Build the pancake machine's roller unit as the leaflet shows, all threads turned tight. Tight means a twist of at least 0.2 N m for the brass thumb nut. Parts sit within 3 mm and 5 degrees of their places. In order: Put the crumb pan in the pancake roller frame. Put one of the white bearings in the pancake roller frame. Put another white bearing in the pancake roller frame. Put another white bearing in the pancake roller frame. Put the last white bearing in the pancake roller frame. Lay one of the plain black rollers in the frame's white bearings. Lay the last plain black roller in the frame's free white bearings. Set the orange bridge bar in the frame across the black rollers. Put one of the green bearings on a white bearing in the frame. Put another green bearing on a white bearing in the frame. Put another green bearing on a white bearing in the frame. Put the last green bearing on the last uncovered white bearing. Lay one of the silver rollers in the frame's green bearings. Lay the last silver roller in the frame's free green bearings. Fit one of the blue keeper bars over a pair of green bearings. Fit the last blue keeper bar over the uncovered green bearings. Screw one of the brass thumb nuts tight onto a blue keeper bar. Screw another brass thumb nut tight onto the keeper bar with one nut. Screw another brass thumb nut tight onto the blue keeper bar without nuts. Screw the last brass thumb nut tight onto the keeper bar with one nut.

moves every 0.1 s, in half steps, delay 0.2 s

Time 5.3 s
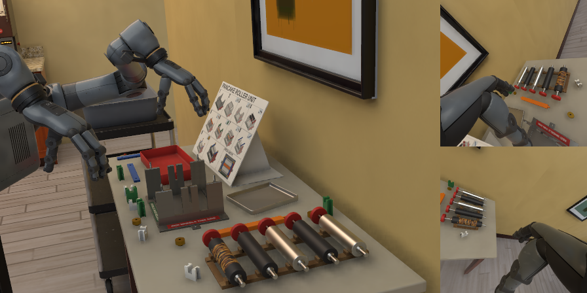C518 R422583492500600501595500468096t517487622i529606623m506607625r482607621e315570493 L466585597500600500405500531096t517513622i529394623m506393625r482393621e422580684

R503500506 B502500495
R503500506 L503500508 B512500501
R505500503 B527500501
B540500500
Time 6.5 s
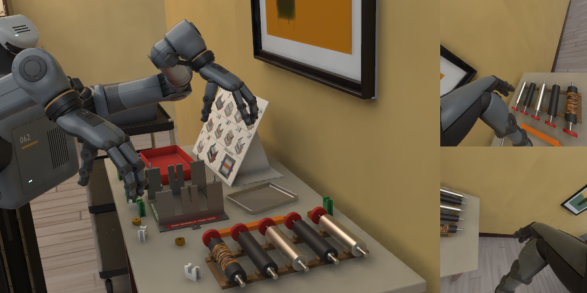C518 R447583472500600500592500462096t517487622i529606623m506607625r482607621e340570480 L498586574499600500407499538096t517513622i529394623m506393625r482393621e459580663

hold
hold
hold
hold
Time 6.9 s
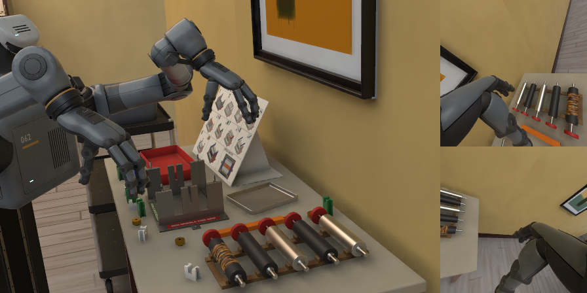C518 R446582472501600500592500462096t517487622i529606623m506607625r482607621e340570479 L497585574500600499407500538096t517513622i529394623m506393625r482393621e459580663

R498498500 L498498500
hold
hold
hold
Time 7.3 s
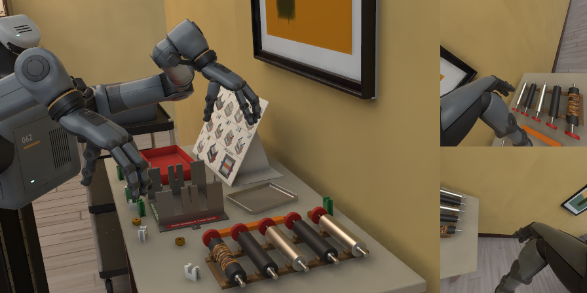C518 R447583471500600500592500462096t517487622i529606623m506607625r482607621e341570479 L498585574500600500407500538096t517513622i529394623m506393625r482393621e460580663

L505510507500504500500t500498501i500502501m500503500r500503500
L511520516500508500500t500492502i499508501m500508500r501508500
L518538531500514502500t500489501i499511501m500512500r501512500
L526556544501522504500t500489501i499512500m500512500r501512500
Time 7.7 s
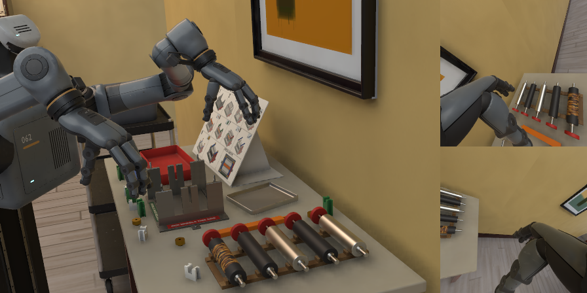C518 R447583471500600500592500462096t517487622i529606623m506607625r482607621e341570479 L498586574500600500408500539096t517512622i529394624m506394625r482394621e459581664

L536574557503528504500t500488500i499511500m500512500r501512500
L542582564503530504500t500488500i499512500m500512500r501512500
L544588567503532504500t500489500i499512500m500512500r501512500
L542588568503534504500t500489500i499511500m500512500r501512500
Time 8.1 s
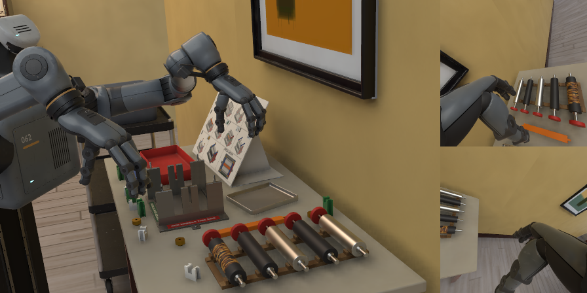C518 R447583471500600500592500462096t517487622i529606623m506607625r482607621e341570479 L504598583498600501415498553073t517498624i528410625m506409625r483409621e457587674

L542588566503534504500t500490500i499512500m500512500r501512500
L542586566502532502500t500491500i499512500m500512500r501512500
L542588568502532502500t500491500i499506500m500505500r500505500
L542590568504534501500t500492500i500504500m500505500r500504500e490518514
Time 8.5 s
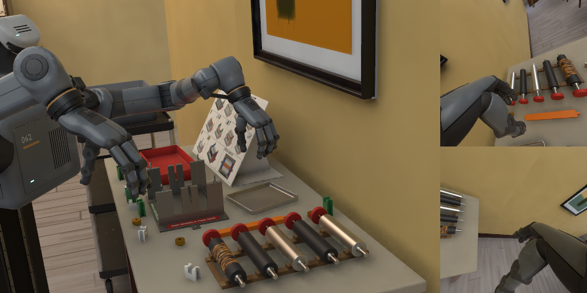C518 R447583472500600500592500462096t517487622i529606623m506607625r482607621e341570479 L514617598496600504431494572044t517484624i526425625m506424625r485425621e452595686

L541592562504532501500t500489498i499508498m500504499
L536594555504528501500t500499500i500502500m500502500
L523592539502520502500t500495499i500503500m500502500
L512582522502512500500t500502501i500497501m500500501
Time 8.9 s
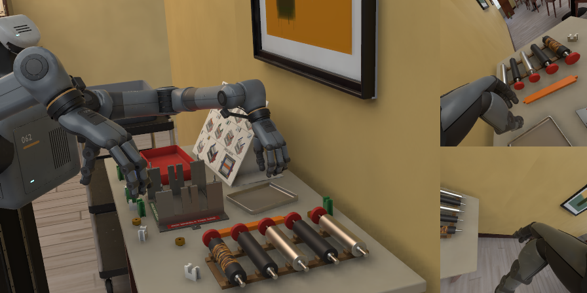C518 R447583472500600500592500462096t517487622i529606623m506607625r482607621e341570479 L523637613496600507451492587024t517474623i525434624m506432624r486432621e449600689

L506558511
L503534504m500499500
L500516500
hold
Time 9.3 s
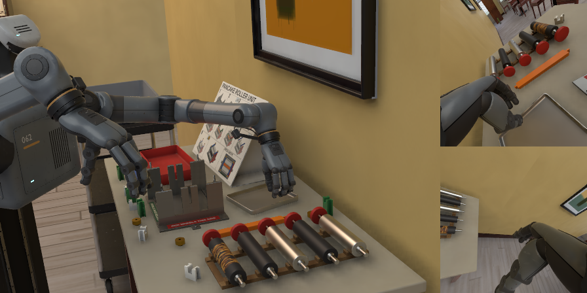C518 R447583472500600500592500462096t517487622i529606623m506607625r482607621e341570479 L527655619496600509461490591023t517473624i525434625m506433625r486432621e448606688

hold
hold
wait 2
L502514498
L504528497
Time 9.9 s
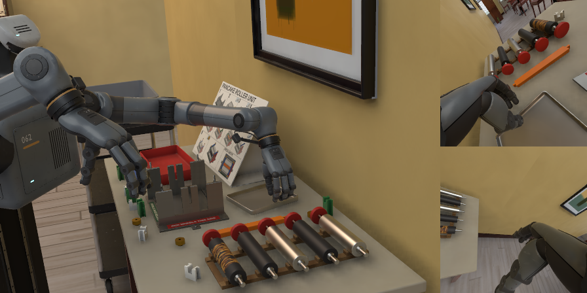C518 R447583471500600500592500462096t517487622i529606623m506607625r482607621e341570479 L527657619496600509460490591024t517474624i525433625m506433625r486432621e448607688

L502534500
L502528500
L500516500
L498506500
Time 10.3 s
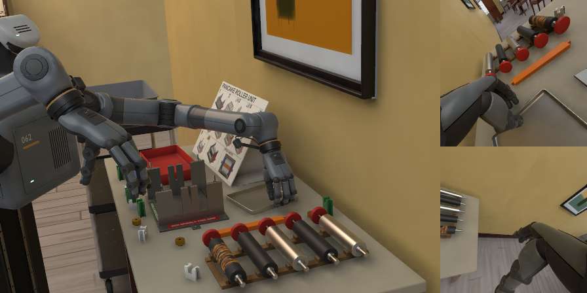C518 R447583471500600500592500462096t517487622i529606623m506607625r482607621e341570479 L527662618496600509460490591024t517474624i525433625m506433625r486432621e448609687

hold
hold
Lt500496500i500504500m500503500r500503500
Lt500494500i499506500m500505500r500505500
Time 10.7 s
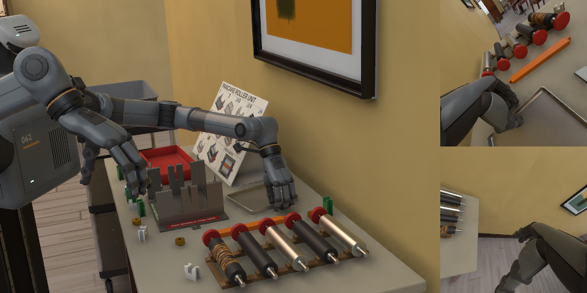C518 R447583471500600500592500462096t517487622i529606623m506607625r482607621e341570479 L527664618496600509460490591024t517474624i525433625m506433625r486432621e448610687

Lt500494500i499506500m500505500r500505500
Lt500494500i499506500m500505500r500505500
Lt500494500i499506500m500505500r500505500
Lt500494500i499506500m500506500r500505500
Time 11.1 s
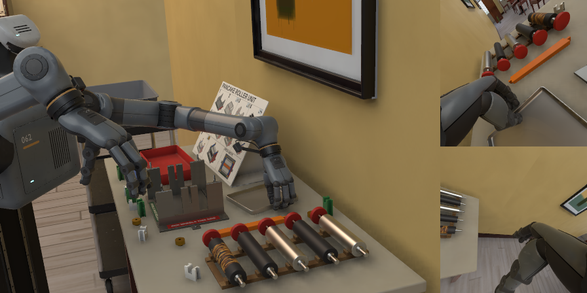C518 R447583472500600500592500462096t517487622i529606623m506607625r482607621e341570479 L527664618496600509460490591014t517468624i525439625m506438625r486437621e448610687

Lt500493499i499507499m500506499r500506500
Lt500493499m500506499r501506500
Lt500498499i500502499m500503500r501506500
Lt502480492i499512495m500504498r501506500
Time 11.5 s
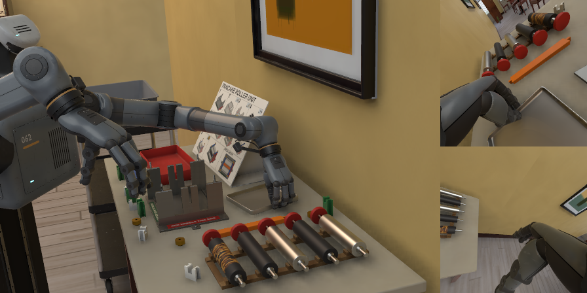C518 R447583472500600500592500462096t517487622i529606623m506607625r482607621e341570479 L527664618496600509460490591002t517463624i524445625m506445624r487444621e448610687

Lt505462480i498523489m500508495
Lt509452467i498530482m500512492
L500498500t509454468r501509495
L500486500500502502500t509454469i497531482m500513493r501510495
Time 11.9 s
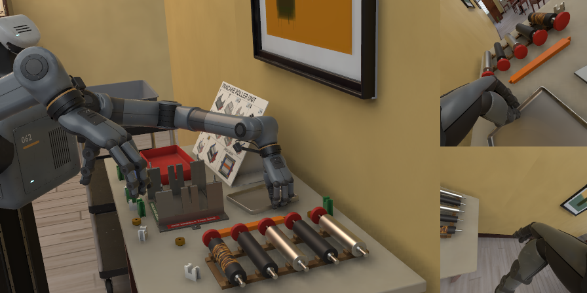C518 R447583472500600500592500462096t517487622i529606623m506607625r482607621e341570479 L527664618496600509460490591000t516460623i524446625m506447623r487449622e448610687

L500468500
L500440500500500500500m500512493r501508496
L500412500e505460507
L496390501502502500500
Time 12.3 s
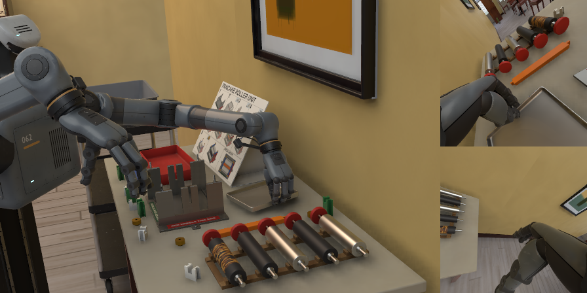C518 R447583471500600500592500462096t517487622i529606623m506607625r482607621e341570479 L527659618495600509461490592000t516460623i524446625m506448623r487451621e449609687

L484382501500510500500
L456394504498526500500
L428414509498544500500
L406442510498558500500
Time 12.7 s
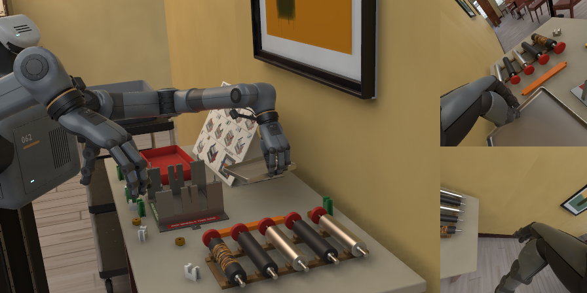C518 R447583471500600500592500462096t517487622i529606623m506607625r482607621e341570479 L525636618497600508466491594000t516460623i524446625m506448623r487451621e449600689

L392464511498564500500
L388476512498568502500
L390478511497568505500e475484531
L390480509497568505500
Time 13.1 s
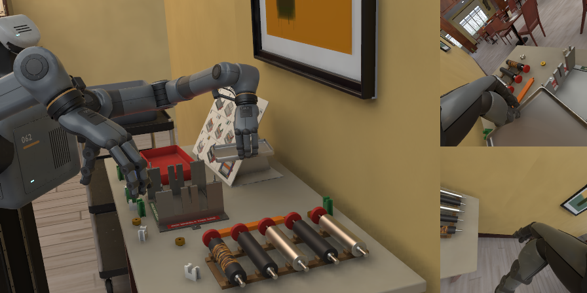C518 R447583472500600500592500462096t517487622i529606623m506607625r482607621e341570479 L504624621502600507509493599000t516460623i524446625m506448623r487451621e444595696

L390478509497568505500
L388478512497568505500
L388478512499568504500
L388478512499570504500t510454468m500511494
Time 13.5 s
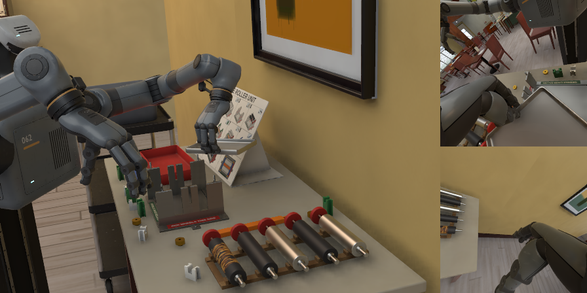C518 R447583472500600500592500462096t517487622i529606623m506607625r482607621e341570479 L480619623503600503557496582000t516460623i524446625m506448623r487451621e439592702

L390482509499570504500e491492506
L392500509499566506500e497496505
L400522510499562506500e496506503
L428552507499544504500
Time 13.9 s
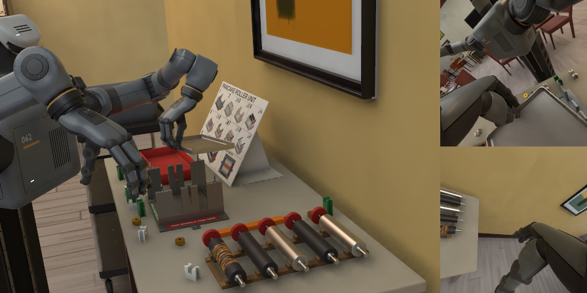C518 R447582471500600500592500462096t517487622i529606623m506607625r482607621e341570479 L456615625503600500591498542000t517460623i524446625m506448623r487451621e436590705

L462572505500524502500
L484562501500510502500
L496540501
L498518500
